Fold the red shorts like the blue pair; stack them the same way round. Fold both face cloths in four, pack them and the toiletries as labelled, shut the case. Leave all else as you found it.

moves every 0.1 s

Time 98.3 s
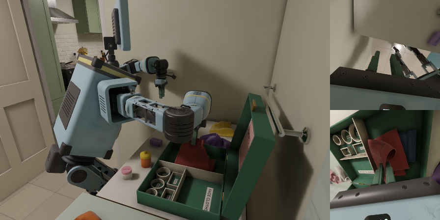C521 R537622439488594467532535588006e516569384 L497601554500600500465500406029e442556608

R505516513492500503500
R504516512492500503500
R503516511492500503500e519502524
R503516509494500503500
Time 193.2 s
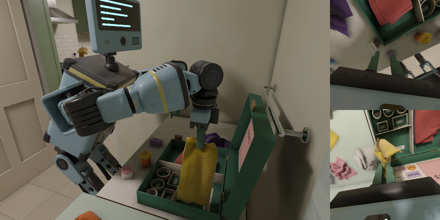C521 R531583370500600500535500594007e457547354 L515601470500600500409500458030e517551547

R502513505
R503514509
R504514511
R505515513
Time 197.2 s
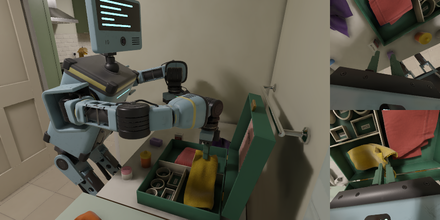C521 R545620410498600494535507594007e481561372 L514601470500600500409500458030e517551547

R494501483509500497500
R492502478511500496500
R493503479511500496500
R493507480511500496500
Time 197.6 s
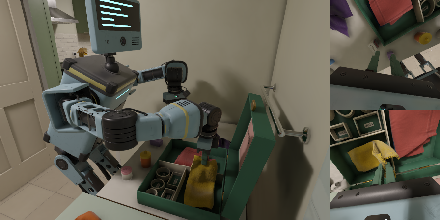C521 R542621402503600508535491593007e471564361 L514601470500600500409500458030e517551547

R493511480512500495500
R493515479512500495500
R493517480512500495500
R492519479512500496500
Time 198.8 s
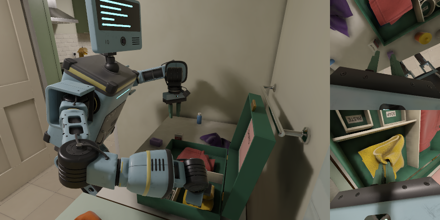C521 R534641379518584550529446579007e448579346 L514601470500600500409500458030e517551547

R498506494504500498500
R499503496
R500501499501500500500
hold
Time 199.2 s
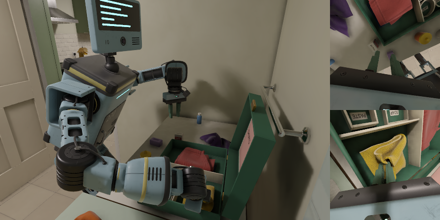C521 R534642378520582554528443577007e447581346 L514601470500600500409500458030e517551547

hold
R498501496
R497501493
R497501493
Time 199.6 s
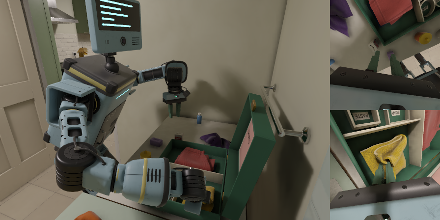C521 R533643376520582554528443577007e446581345 L514601470500600500409500458030e517551547

R498500496500500500515
hold
hold
hold
hold
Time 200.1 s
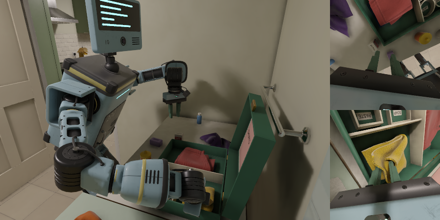C521 R533643375520582554528443577022e446581345 L514601470500600500409500458030e517551547

hold
R498495494499500501500
R496489488497500501500
R495486486496500501500
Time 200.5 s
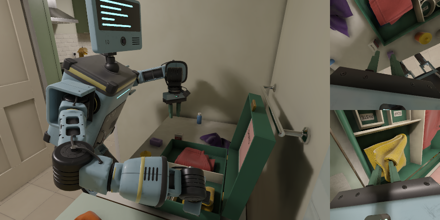C521 R532639372519584551528445579021e445580345 L515601470500600500409500458030e517551547

R495487487496501501500
R496487490497501502500
R498486495496500502500
R500485499494502503500
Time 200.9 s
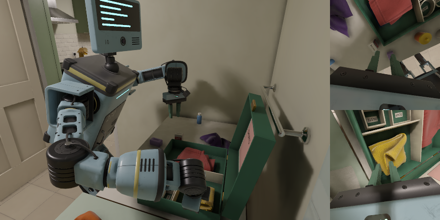C521 R531634369517587546531451582022e444577344 L514601470500600500409500458030e517551547

R501484501492504505503
R501483504490505507500
R502483507490506507500
R503487508490506506500
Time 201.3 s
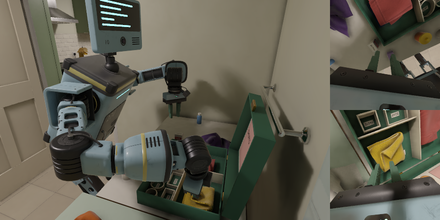C521 R531626371512594531542467585025e447572345 L514601470500600500409500458030e517551547

R503492508490505506500
R503496508490505506500
R503499508490505505504e514490507
R503500510490505505500
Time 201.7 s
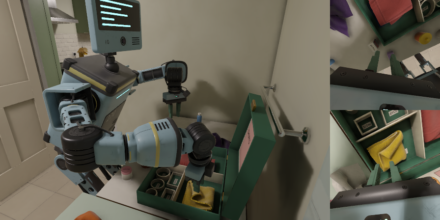C521 R533624374506599515550484585029e452568347 L515601470500600500409500458030e517551547

R503500511490505505504
R503501512490505505500
R503500512491505504500
R502500508494503503500
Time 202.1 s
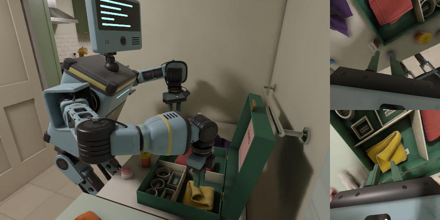C521 R534624379500600501557499582030e460566352 L515601470500600500409500458030e517551547

hold
hold
hold
R505502499500498500493
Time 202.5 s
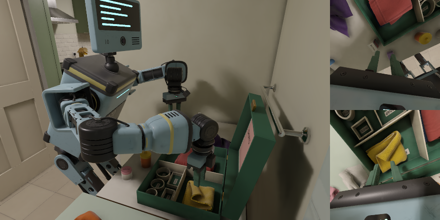C521 R534624379500600500557500582030e461565353 L514601470500600500409500458030e517551547

R511504499500495500485
R512505499500494500500
R511506498500494499494
R510507498500494499500
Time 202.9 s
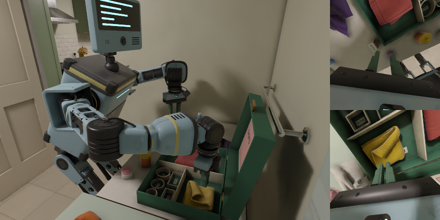C521 R539627379500600500550500587007e464566355 L515601470500600500409500458030e517551547

R509508499500495500493
R507509499500495500500
R505510499500494500500
R504513498500495500500
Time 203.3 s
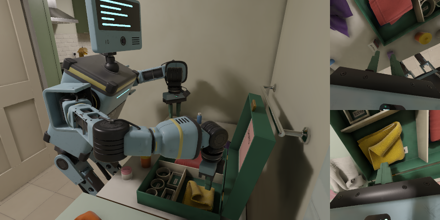C521 R542631378500600500542500591000e467568357 L515601470500600500409500458030e517551547

R503516499500496500500
R503518499500496500500
R502519499500496500500
R501516499500496500500
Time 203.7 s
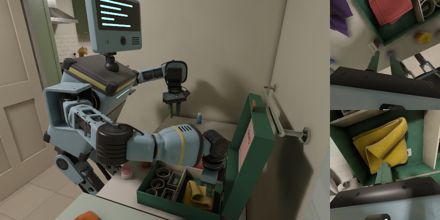C521 R543639378499600500537500593000e469572359 L515601470500600500409500458030e517551547

R500511500500497499500
R498506500
R495502500
R491500500
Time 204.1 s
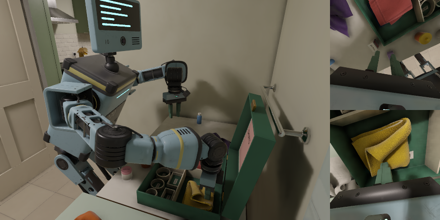C521 R542641378500600500535500594000e468573358 L515601470500600500409500458030e517551547

R488500500
R487500500
R486500500
R486500501
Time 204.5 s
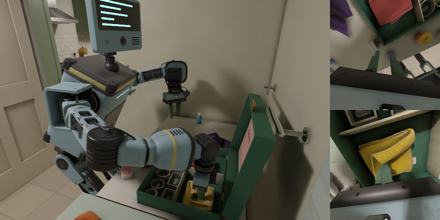C521 R536641378500600500535500594000e463573354 L514601470500600500409500458030e517551547

R486499500
R486498500
R486497500e490495493
R485498499
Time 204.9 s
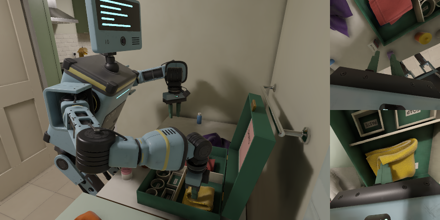C521 R530640378501600500535500594000e458572351 L514601470500600500409500458030e517551547

R485499500
R484500500
R484501499
R484502499
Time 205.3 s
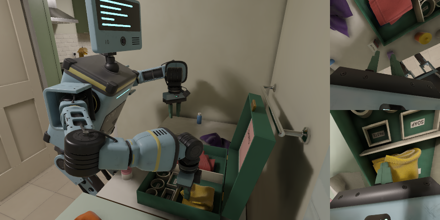C521 R523641377501600500535500594000e452572348 L514601470500600500409500458030e517551547

R484502500
R486502500
R489501499
R492496499
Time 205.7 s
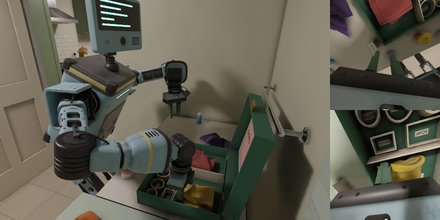C521 R517641377500600500535500594000e448572345 L514601470500600500409500458030e517551547

R495491499
R497485499
R499481499500500500510
R501481500500503501508
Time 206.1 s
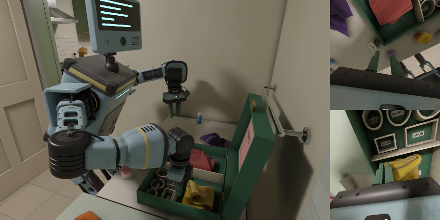C521 R516634377500600500535500594009e445570344 L514601470500600500409500458030e517551547

R504483500500506501510
R508484498500507500500
R511484497500508500509e506490503
R514483497500508500500e511491505
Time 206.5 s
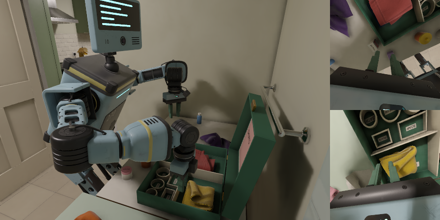C521 R520627376500600500546500589020e447567345 L514600470500600500409500458030e517551547

R515483498500507500500e510492505
R509491499e506497503
R504496499
hold
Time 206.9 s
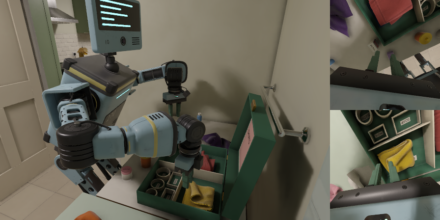C521 R523623375500600500550500587020e451565347 L514601470500600500409500458030e517551547

hold
R508504504501500501512
R516508508502500503524
R518511509502500503500
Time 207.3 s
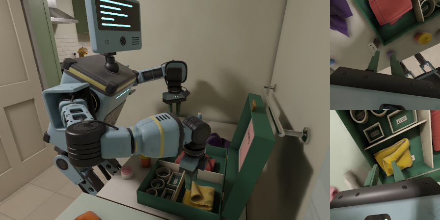C521 R527625378497600502550500587043e455566349 L514601470500600500409500458030e517551547

R516512507501500503520
R513512505501500503500
R511513504502500503500
R509514503503500504500
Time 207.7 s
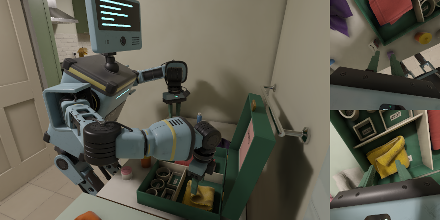C521 R533631380492600505550500587056e462568354 L514601470500600500409500458030e517551547

R507515502503500504500
R505516502503500504500
R504515501502500504500
R502514500501500503500
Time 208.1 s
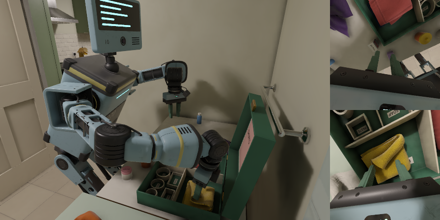C521 R535638381485599508550500587056e468572358 L514601470500600500409500458030e517551547

R500513500
R499512500
R500510500
hold
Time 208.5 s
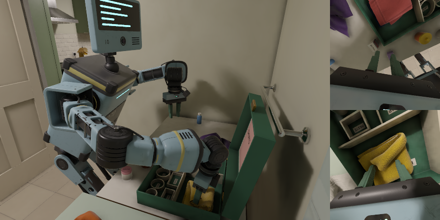C521 R535643381485598509550500587056e468574359 L514601470500600500409500458030e517551547

R500502500
hold
hold
R500500500500500500490
R500500500500500500490
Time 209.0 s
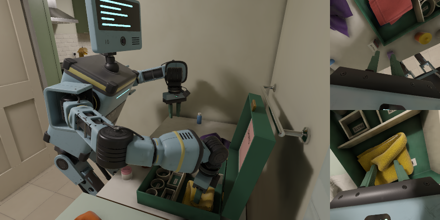C521 R535643381485598509550500587046e468575359 L514601470500600500409500458030e517551547

R500500500500500500490
R500500500500500500490
R500500500500500500490
hold
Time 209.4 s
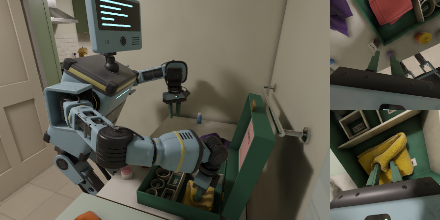C521 R535643381485598509550500587028e468575359 L514601470500600500409500458030e517551547

hold
hold
R500500500500500500490
R500500500500500500490
R500500500500500500491
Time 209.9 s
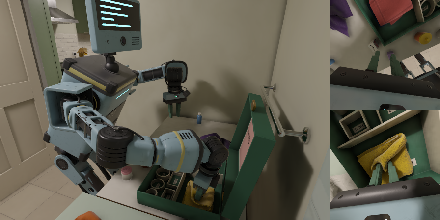C521 R535643381485598509550500587011e468575359 L514601470500600500409500458030e517551547

R500500500500500500491
R500500500500500500495
hold
hold
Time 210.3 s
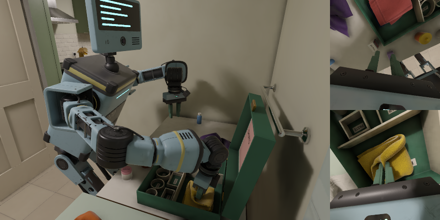C521 R535643381485598509550500587004e468575359 L514601470500600500409500458030e517551547

hold
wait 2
R500494499499499498500
R499488498498498497500
R497486498498497496500
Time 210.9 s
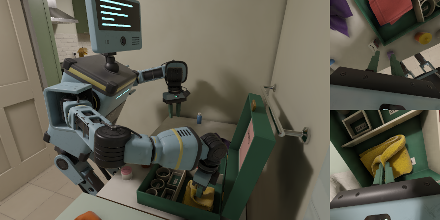C521 R535639380488599506548500588004e467573357 L514601470500600500409500458030e517551547

R496487498498497496500
R495490498498497496500
R494492498498497496500
R493494498497496494500
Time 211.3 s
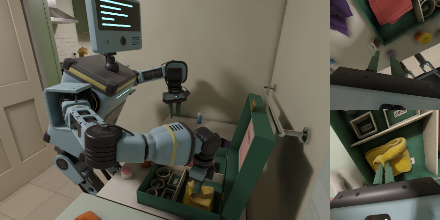C521 R532635379495600502544500590004e463571354 L515601470500600500409500458030e517551547

R492496498497495491500
R489498497497495490500
R487498497497495490500e476495486
R486498497497495490500
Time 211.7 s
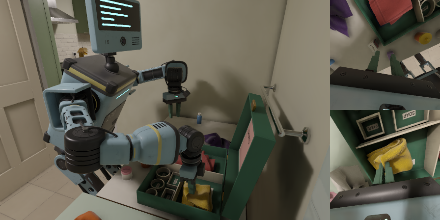C521 R528634378510599497537499593004e453569348 L514601470500600500409500458030e517551547

R486499497497495490500
R487501498498495490500
R488503498498495490500
R488505498498494490500
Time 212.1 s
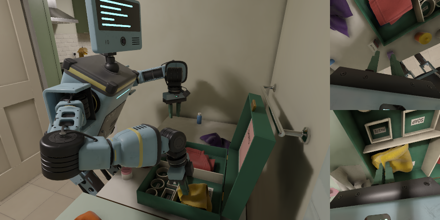C521 R522635377526597495530497595004e442570343 L514601470500600500409500458030e517551547

R488508498499493490500
R489510498499494490500
R490510498499494490500
R493506499499496494500
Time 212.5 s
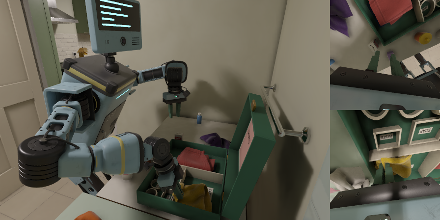C521 R518638376540592497520495598004e430572340 L514601470500600500409500458030e517551547

hold
hold
R498502500500500501500
R499501500500500500500
R500498500499500497500
